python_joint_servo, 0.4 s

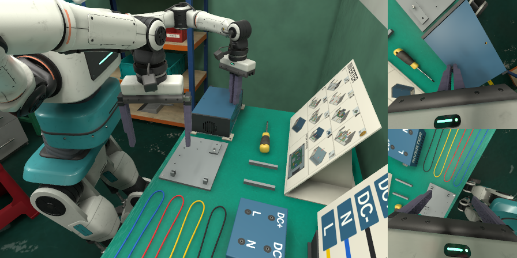R joints 142 45 -127 129 -60 73 -26, 328 -186 189, 0 0 -100, -100 -7 0, 128. L joints 92 37 -92 84 -88 90 -86, 527 208 95, 0 0 -100, -73 68 0, 8. Torso joints 325. Base. Camera 474 -690 579, -10 82 -57, 99 10 -3
right.servo_j([2.479, 0.783, -2.211, 2.249, -1.040, 1.273, -0.462])
right.gripper.move(0.128)
left.servo_j([1.598, 0.653, -1.599, 1.468, -1.542, 1.562, -1.509])
left.gripper.move(0.008)
torso.move(0.325)
base.move(0.000, 0.000, 0.000)

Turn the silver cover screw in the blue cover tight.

left.servo_j([1.597, 0.653, -1.597, 1.469, -1.543, 1.563, -1.449])
left.gripper.move(0.017)
